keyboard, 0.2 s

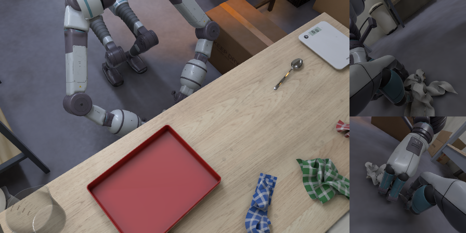R -48 1767 871, 1 100 1, 92 -1 39, 0, tips 22 51 152, 30 72 154, 6 67 154. L -59 1770 962, 0 100 0, 81 0 59, 39, tips 21 -29 153, 30 -89 154, 6 -88 154. Base. Camera 1790, 0 87 50, 100 0 0

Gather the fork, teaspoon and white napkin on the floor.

R> thumb -1 -6 3 index 0 3 1 middle 0 1 0 L> r2 z15 thumb 0 3 0 index 0 -1 0
